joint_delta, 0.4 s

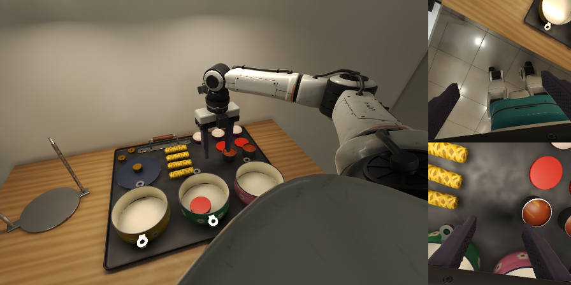R joints 61 75 -65 87 83 -88 39, 436 -495 86, -1 1 -100, -47 -88 0, 72. L joints 138 21 -89 88 -44 108 -105, 333 69 470, 0 0 -100, 0 -100 0, 128. Torso joints 396. Base. Head -53 39. Camera 122 -68 556, 47 -62 -63, -79 -61 0

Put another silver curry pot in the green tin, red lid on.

R544427475252485512158500 L499500500501500499500500 B500500500
